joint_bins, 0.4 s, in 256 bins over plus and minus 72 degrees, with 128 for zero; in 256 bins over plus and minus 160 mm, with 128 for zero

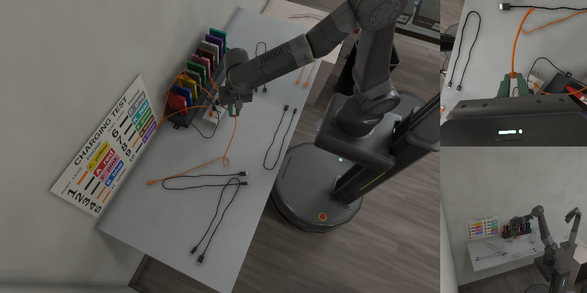R joints -35 35 84 6 61 -93, 492 249 151, -5 8 -100, 82 57 1, 15. Torso joints 485. Base. Camera 289 785 991, 20 -41 -89, -90 -44 0

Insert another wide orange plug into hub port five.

170 131 136 174 128 98 0 128 128 128 128
